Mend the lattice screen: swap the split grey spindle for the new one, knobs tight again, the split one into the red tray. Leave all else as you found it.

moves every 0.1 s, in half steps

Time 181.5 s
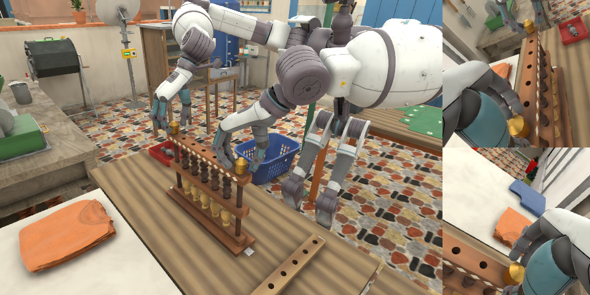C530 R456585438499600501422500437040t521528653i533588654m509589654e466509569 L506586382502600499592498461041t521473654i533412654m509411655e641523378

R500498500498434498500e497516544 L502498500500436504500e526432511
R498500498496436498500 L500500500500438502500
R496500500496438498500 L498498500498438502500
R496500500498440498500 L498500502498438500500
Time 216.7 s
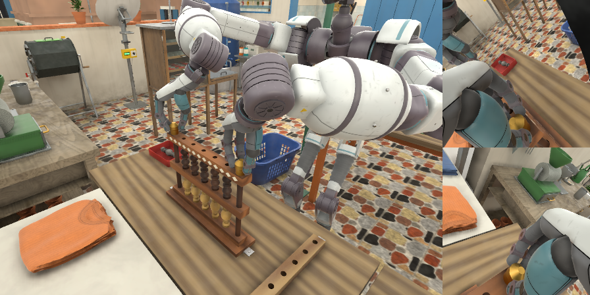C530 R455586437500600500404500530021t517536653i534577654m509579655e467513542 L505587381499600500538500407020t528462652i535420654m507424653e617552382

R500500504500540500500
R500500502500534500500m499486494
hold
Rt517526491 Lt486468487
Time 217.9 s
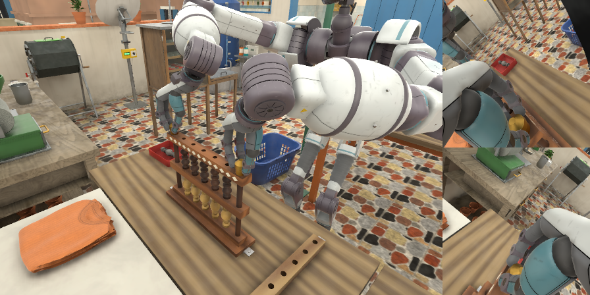C530 R455587437500600500422500563015t535542651i534575653m508578654e471509531 L505587381500600500538500408020t525463652i534421654m507424653e617552382

R504498504t496520494i498490497m500487495 Lt492472490i498514496m501508497
Rt498507498i499496499m500495498 Lt495489497i499506499m501503499
Rt500499500i500501500m500501500 Lt500501500i500499500m500499500
Ri500501500
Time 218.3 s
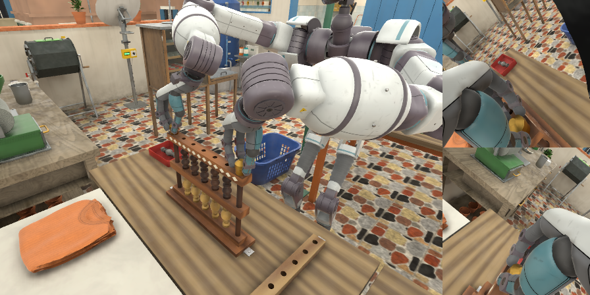C530 R455587437500600500423500564018t536540652i534577654m508579654e471509531 L506587382500600500537500407024t525466653i534420654m507423653e617552382

Rt499499500i500501500m500501500 Li500499500m500499500
Ri500501500m500501500 Lt500499500i500498500
Rt498498500i500502500m500503500 Lt500500499i500497500m500498500
Rt494492501i499507500m500506500 Lt499505499i500493500m500492500
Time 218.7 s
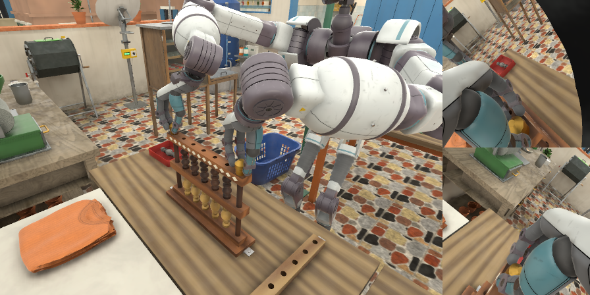C530 R455587438500600500423500564023t536537652i534579654m508582654e471509531 L506587382500600500536500407028t525468653i534417654m507421653e617552382

Rt488486501i499513500m500509500 Lt498509500i500491501m501487501
Rt486485501m501508500 Lt497508500m501490501
Rt491493500i500505500 Lt498504501i499497500
Rt496499500
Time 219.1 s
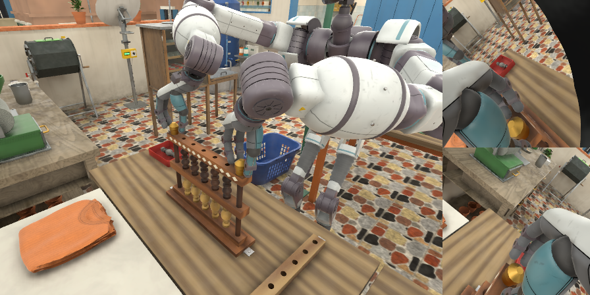C530 R456586438500600500423500564047t522524653i534591654m509591654e471509531 L506587382500600500536500407046t522476653i534410655m508409654e616552382

Rt499501500i500501500m500502500 L500500498i500499500
R500490500t500496500i500505500m500505500e504488500 L500490498t499503500i500495500m501496500
R500478500t500493500i500508500m500508500e508476500 L500478500t499507500i500492500m501492500
R502456502m500506500e514456504 L502456502
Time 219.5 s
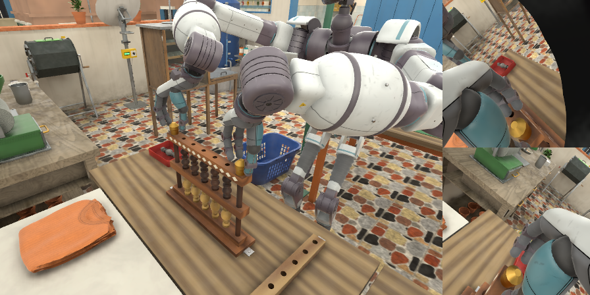C530 R456583438500600500423500564057t522520653i534597654m509597654e472507531 L506584382500600500536500407056t521480653i534403655m509404654e616551382

R504440504e516450508 L504440504t500504500
R518438514 L518438516
R533450531 L533448531e536478487
R551460549 L553460547e562490481
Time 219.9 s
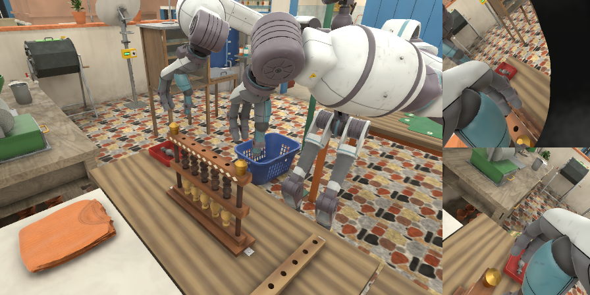C530 R459572441500600500423500564060t522518653i534599654m509599654e474498535 L510573385500600500536500407060t521482653i534402654m509401654e620546381

R567468560 L565466561e572498480
R569474560 L567476562e570500482
R559478553 L559480551
R539484537e503478526 L541484537
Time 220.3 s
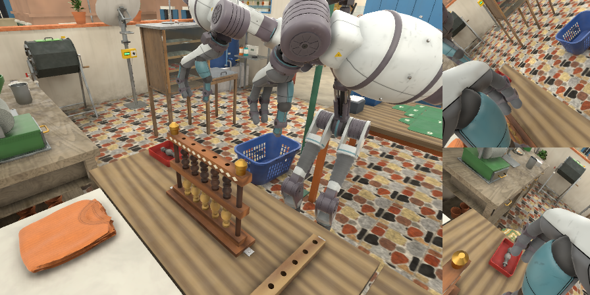C530 R474566454499600499423500563060t522518653i534599654m509599654e473494545 L525566398499600499536499407060t521482653i534402654m509401654e634545377

R524494521e510472512 L523492523
R510500508 L510500510
hold
hold
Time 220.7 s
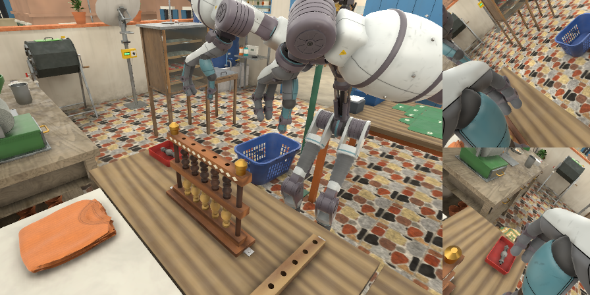C530 R476565456500600500423500564060t522518653i534599654m509599654e475491547 L527566400500600500536500407060t521482653i534402654m509401654e638545376

R500500500
hold
hold
R500500500
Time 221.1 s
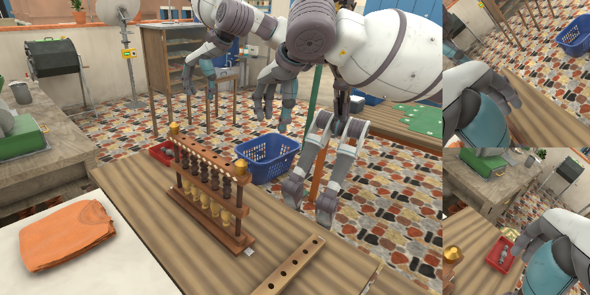C530 R476565456500600500423500564060t522518653i534599654m509599654e475491547 L527566400500600500536500407060t521482653i534402654m509401654e637545376

hold
hold
hold
hold
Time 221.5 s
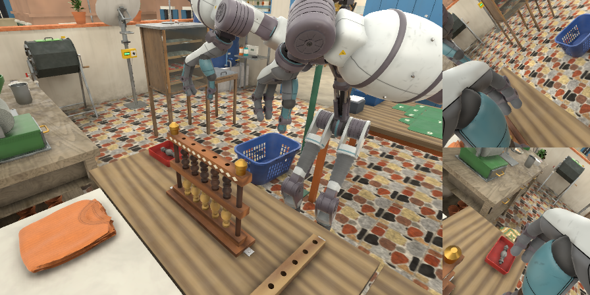C530 R476565456500600500423500564060t522518653i534599654m509599654e475491547 L527566400500600500536500407060t521482653i534402654m509401654e637545376

hold
hold
hold
hold
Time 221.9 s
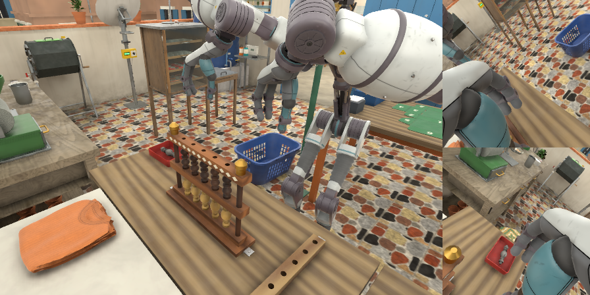C530 R476565456500600500423500564060t522518653i534599654m509599654e475491547 L527566400500600500536500407060t521482653i534402654m509401654e637545376

done
